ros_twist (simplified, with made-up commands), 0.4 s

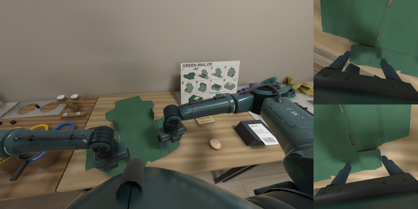R 354 -128 35, 1 -6 -100, 21 -98 6, 91. L 295 129 36, -1 5 -100, 23 -97 -5, 91. Base. Head -10 43. Camera 111 -15 535, 72 -13 -68, -18 -98 0

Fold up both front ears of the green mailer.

right_twist: {linear: {x: 0.002, y: -0.010, z: 0.034}, angular: {x: 0.58, y: 0.13, z: -0.02}}
right_gripper: {position: 0.090}
left_twist: {linear: {x: -0.003, y: 0.010, z: 0.035}, angular: {x: -0.58, y: -0.13, z: 0.01}}
left_gripper: {position: 0.090}
cmd_vel: {linear: {x: 0.000, y: 0.000}, angular: {z: 0.000}}
head: {pan: 0.00, tilt: 0.00}
